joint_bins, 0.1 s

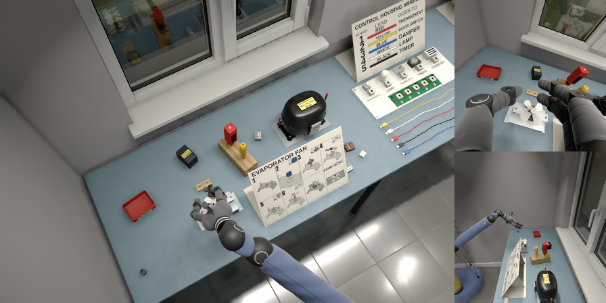R joints -21 14 45 128 -6 -71 112, 433 -802 296, 44 -69 -58, -75 -64 19, 27, tips 0 -25 177, 15 24 178, -15 24 178. Torso joints 940. Base. Camera 272 -321 1642, 6 -44 -89, -100 -4 -4

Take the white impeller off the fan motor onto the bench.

121 127 126 123 133 136 123 45 128 128 128 128 128 128 128 128 128 128 128 128 128
